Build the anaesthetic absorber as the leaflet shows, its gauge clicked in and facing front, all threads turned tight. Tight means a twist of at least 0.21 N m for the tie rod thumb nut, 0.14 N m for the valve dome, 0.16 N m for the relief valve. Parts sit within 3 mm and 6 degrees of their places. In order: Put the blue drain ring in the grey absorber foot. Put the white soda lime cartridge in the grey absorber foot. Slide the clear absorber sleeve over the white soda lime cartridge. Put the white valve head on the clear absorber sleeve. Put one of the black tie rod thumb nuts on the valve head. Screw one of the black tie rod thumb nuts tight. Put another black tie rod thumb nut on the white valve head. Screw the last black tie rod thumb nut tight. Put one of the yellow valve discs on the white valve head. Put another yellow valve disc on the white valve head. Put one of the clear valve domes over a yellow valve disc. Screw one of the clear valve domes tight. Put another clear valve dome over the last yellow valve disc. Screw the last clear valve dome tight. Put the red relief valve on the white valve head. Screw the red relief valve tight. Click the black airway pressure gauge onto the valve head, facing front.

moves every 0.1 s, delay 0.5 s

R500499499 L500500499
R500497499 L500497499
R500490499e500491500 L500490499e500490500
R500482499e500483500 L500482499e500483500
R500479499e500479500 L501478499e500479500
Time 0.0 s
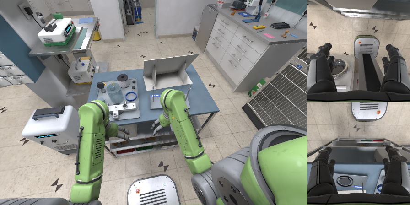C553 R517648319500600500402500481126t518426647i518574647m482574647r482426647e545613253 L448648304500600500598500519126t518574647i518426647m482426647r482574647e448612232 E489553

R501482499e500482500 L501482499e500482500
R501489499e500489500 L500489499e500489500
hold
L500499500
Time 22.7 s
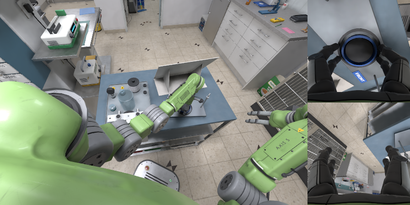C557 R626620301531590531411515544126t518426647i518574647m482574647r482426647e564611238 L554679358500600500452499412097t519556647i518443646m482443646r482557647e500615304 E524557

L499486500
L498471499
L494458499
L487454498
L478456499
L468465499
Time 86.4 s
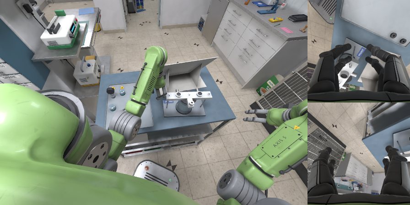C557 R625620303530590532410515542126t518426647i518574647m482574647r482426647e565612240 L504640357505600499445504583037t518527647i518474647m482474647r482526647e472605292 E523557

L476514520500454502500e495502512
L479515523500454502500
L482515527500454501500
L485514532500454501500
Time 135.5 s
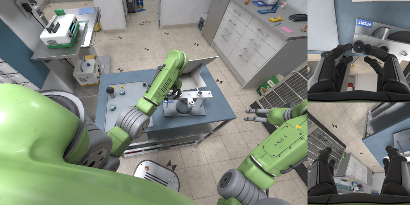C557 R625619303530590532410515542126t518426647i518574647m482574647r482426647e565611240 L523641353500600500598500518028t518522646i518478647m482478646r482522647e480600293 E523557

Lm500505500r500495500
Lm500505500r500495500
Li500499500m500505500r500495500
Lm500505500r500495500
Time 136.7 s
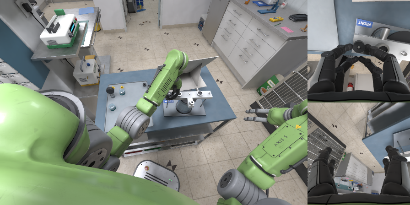C557 R625619303530590532410515542126t518426647i518574647m482574647r482426647e565611240 L523641353500600500598499518025t518520647i518479646m482494647r482506647e480600293 E523557

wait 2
L498498499500505500500
L497498499500510500500
L496498499500512500500
L496498499501513500500
L496498499501513500500
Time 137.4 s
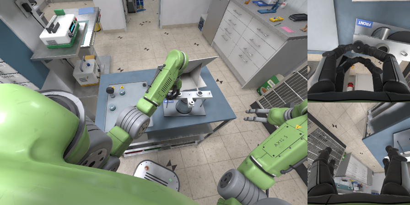C557 R625619303530590532410515542126t518426647i518574647m482574647r482426647e565611240 L523642353500600500598500518020t518517645i518481645m482496644r482504645e480600293 E523557

Re501499501 L496498499500513500500e500501501
L497498500500509500500
hold
hold
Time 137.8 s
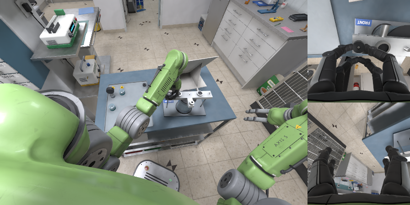C557 R625619303530590532410515542126t518426647i518574647m482574647r482426647e564611240 L523642353500600499600500505020t519517645i518481645m482496644r482504645e479599292 E523557

Lt499464479i500549465m500544461r500455460
Lt500487495i500520492m500519490r500481490
Lt500501500i500500501m500500501r500500501
Lt500501500i500499500m500499500r500501500
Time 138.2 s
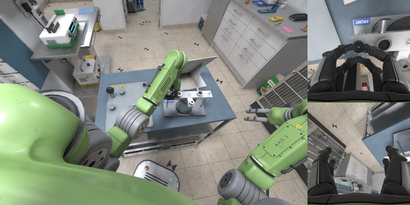C557 R625619303530590532410515542126t518426647i518574647m482574647r482426647e564611240 L522641353500600500600500492020t519517645i518481645m482496644r482504645e479599292 E523557

Lt500501499i500499500m500499499r500501499
Lt500501499i500498499m500499498r500501498
Lt499505500i500495500m500494500r500506500
Lt499510501i500490500m500484501r500515501
Lt499508501i500493501m500483502r500517502
Lt500503501i500497501m500487501r500514501
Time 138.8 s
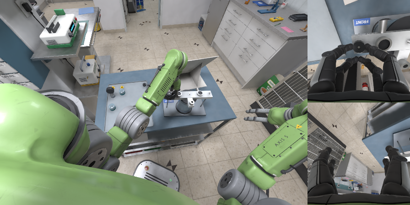C557 R625618303530590532410515542126t518426647i518574647m482574647r482426647e565611240 L522641353500600500600500491025t520521646i518480646m482493646r482507646e479599293 E523557

Lt500498500i500502500
Lt500497500i500503500m500497500
hold
Lm500499500
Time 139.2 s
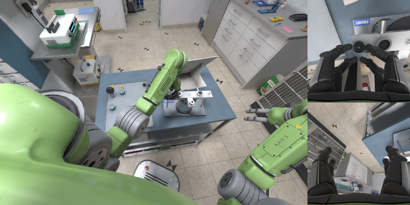C557 R625619303530590532410515542126t518426647i518574647m482574647r482426647e565611240 L522641353500600500600500491035t519526646i518475646m482487645r482512646e479599292 E523557

hold
hold
L497487500t500499500
L494476503500496499500
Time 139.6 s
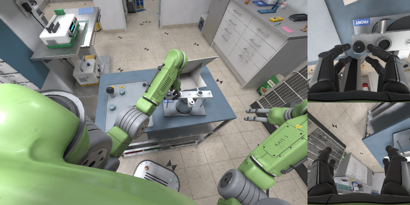C557 R625619303530590532410515542126t518426647i518574647m482574647r482426647e565611240 L522641353500600500600500491038t519527646i518473646m482474646r482526647e479599292 E523557

L488474508500484499500
L482480513500471500500
L478488517500460500500
L476495520500455500500
L477501519500453500500
L479504517500453501500
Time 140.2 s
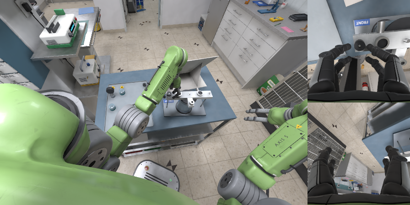C557 R625619303530590532410515542126t518426647i518574647m482574647r482426647e565611240 L521636354500600500600500493037t519526646i518474646m482474646r482526647e479596293 E523557

L480506515500453501500e495502509
L481507514500453500500e494499507
L482507513500453500500e494500507
L483507513500452500500e495501507
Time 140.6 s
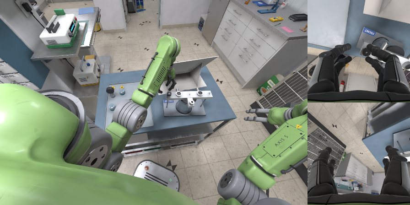C557 R625619303530590532410515542126t518426647i518574647m482574647r482426647e565611240 L513631361501600500590499544037t519526646i518474646m482474646r482526647e477594297 E523557

L484507513501452500500e495501507
L484508513501452500500e495501506
L485508512500452500500e496502507
L485508511500452500500
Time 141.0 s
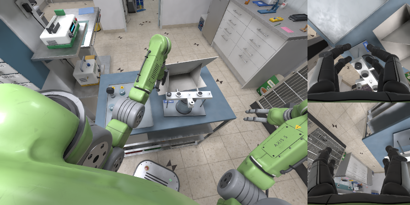C557 R625619303530590532410515542126t518426647i518574647m482574647r482426647e564611239 L505634368500600500541500591037t519526646i518474646m482474646r482526647e475596301 E523557

L485509511500453500500
L484509511500453500500
L484508512500452500500e496507509
L485509512500452501500
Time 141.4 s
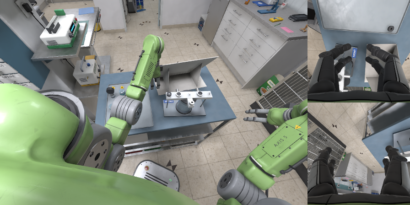C557 R625619303530590532410515542126t518426647i518574647m482574647r482426647e565611240 L498637374500600500474500596037t519526646i518474646m482474646r482526647e473597304 E523557

L485509511500453501500
L485509511501453500500
L484509512501452500500
L484510512500452500500
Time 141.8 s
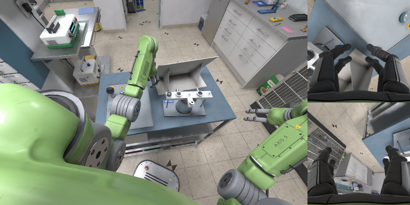C557 R625619303530590532410515542126t518426647i518574647m482574647r482426647e565611240 L492641379501600500418501558037t519526646i518474646m482474646r482526647e471601308 E523557

L484510512500453500500
L483511513501453500500
L483512514501453500500
L482512514500452500500
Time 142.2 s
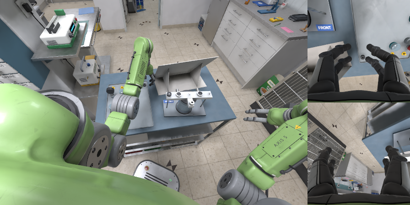C557 R625619303530590532410515542126t518426647i518574647m482574647r482426647e565611239 L486645384500600500400500492037t519526646i518474646m482474646r482526647e469605312 E523557

L481513514500453500500
L480514515501456500500
L482515514501462500500
L484515513501469500500
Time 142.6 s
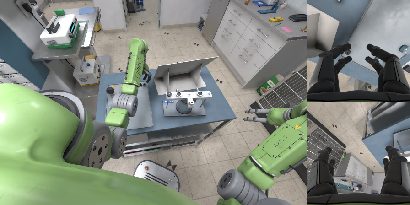C557 R625619303530590532410515542126t518426647i518574647m482574647r482426647e565611239 L479650390500600500428500430037t519526646i518474646m482474646r482526647e467610317 E523557

L487514510500480500500
L490513506501490500500
L495508502501496500500
hold
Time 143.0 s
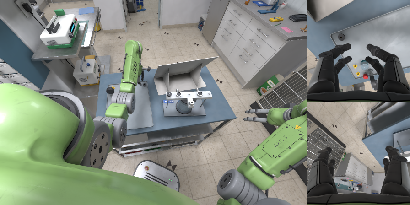C557 R625619303530590532410515542126t518426647i518574647m482574647r482426647e565611239 L471656397501600499487499401037t519526646i518474646m482474646r482526647e464613322 E523557

hold
hold
hold
hold
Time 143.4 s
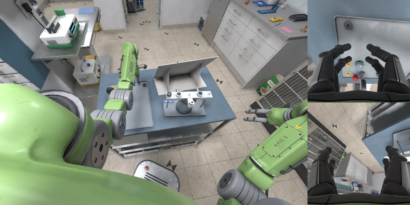C557 R625619303530590532410515542126t518426647i518574647m482574647r482426647e565611239 L466662401501600499519499402037t519526646i518474646m482474646r482526647e461613325 E523557

hold
L501499499
hold
hold
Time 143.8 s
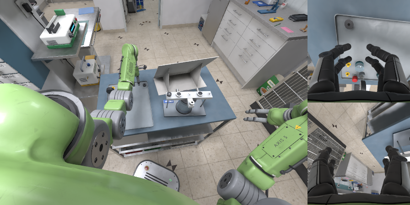C557 R625619303530590532410515542126t518426647i518574647m482574647r482426647e565611239 L466663402501600500520500402037t519526646i518474646m482474646r482526647e461613325 E523557

hold
B504499500
B513497500
B525494500
B531492500
B529493500
B519495500
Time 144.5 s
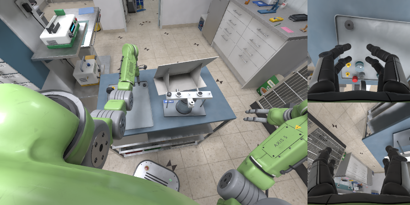C557 R625619303530590532410515542126t518426647i518574647m482574647r482426647e565611239 L466663402501600500520500402037t519526646i518474646m482474646r482526647e461613325 E523557

hold
L495494492501500500500
hold
hold
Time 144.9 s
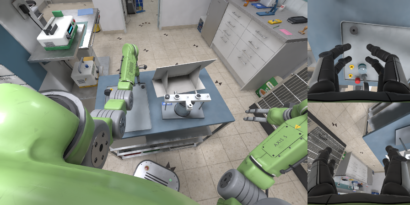C557 R626619304530590532411515542126t518426647i518574647m482574647r482426647e566611241 L467663403501600500520500402037t519526646i518474646m482474646r482526647e463613328 E523557

L501502501
hold
hold
hold
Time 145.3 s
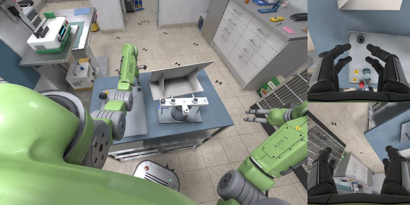C558 R624620302530590531410515542126t518426647i518574647m482574647r482426647e562611236 L465663400500600500520500402037t519526646i518474646m482474646r482526647e459613322 E523557

hold
hold
L500509497
R500500500 L503521498
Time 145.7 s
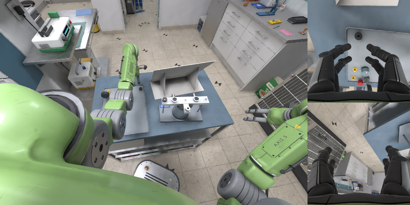C557 R625619304530590532410515542126t518426647i518574647m482574647r482426647e566611240 L466663402500600500520500402037t519526646i518474646m482474646r482526647e462613326 E523557

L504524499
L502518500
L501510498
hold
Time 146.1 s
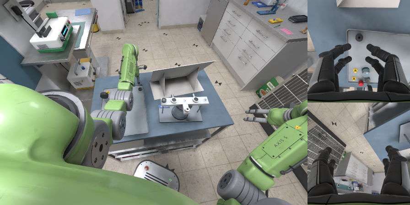C557 R625619303530590532410515542126t518426647i518574647m482574647r482426647e564611239 L466663402500600500520500402037t519526646i518474646m482474646r482526647e461613325 E523557

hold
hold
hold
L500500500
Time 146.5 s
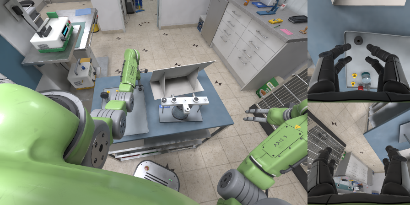C557 R625619303530590532410515542126t518426647i518574647m482574647r482426647e565611239 L467672401500600500520500402037t519526646i518474646m482474646r482526647e462615324 E523557

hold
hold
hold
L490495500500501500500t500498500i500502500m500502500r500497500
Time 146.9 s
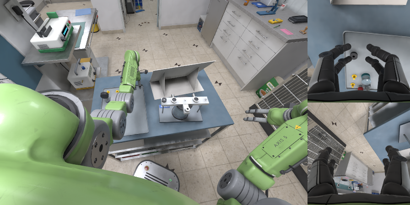C557 R625619303530590532410515542126t518426647i518574647m482574647r482426647e565611240 L467673401500600500520500402037t519526646i518474646m482474646r482526647e462616324 E523557

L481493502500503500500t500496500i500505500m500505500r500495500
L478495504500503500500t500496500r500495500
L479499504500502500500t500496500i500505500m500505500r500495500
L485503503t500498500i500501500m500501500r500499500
